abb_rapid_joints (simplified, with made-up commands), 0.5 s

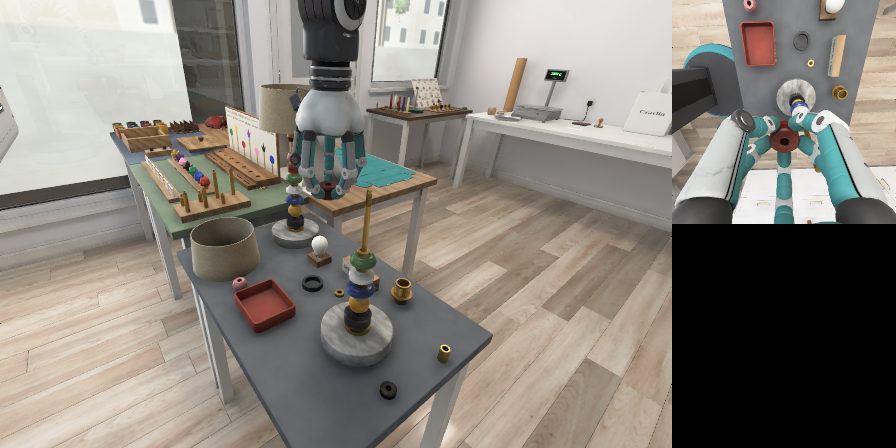R joints -13 31 115 0 34 67, 522 111 334, 0 0 -100, 59 -81 0, 30, tips 0 -22 146, 22 -7 146, 14 19 146, -13 19 146, -21 -6 147. Torso joints 850. Base. Camera 241 -292 528, 53 71 -48, 81 -58 4
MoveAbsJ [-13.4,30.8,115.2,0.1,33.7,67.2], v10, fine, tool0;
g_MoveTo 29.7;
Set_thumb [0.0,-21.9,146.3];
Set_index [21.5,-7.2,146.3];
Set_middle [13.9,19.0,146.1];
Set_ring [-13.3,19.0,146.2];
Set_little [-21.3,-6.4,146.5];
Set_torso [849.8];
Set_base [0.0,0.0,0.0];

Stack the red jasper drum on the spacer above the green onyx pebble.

MoveAbsJ [-7.0,27.5,108.3,0.2,44.0,71.8], v200, fine, tool0;
g_MoveTo 15.1;
Set_thumb [0.0,-14.2,142.7];
Set_index [9.3,-3.2,140.0];
Set_middle [7.7,10.0,140.9];
Set_ring [-6.6,9.7,141.1];
Set_little [-10.0,-3.4,141.0];
